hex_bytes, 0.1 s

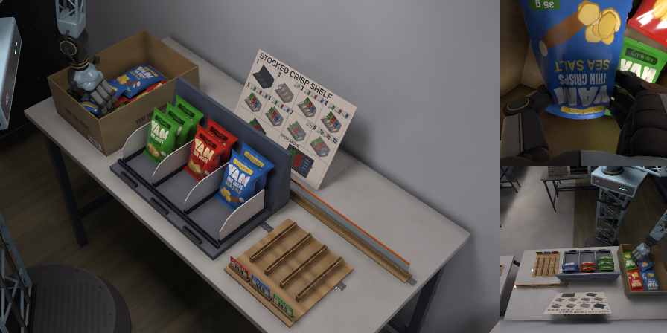R -545 1439 1686, 6 100 1, 93 -6 -38, 80, tips 0 -53 176, 30 48 178, 0 50 178, -30 48 178. Base. Camera 1472, 0 72 70, 100 0 0

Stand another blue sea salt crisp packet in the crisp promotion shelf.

7FC80E7578008008007DE800800800800800800800800800800800800800800800
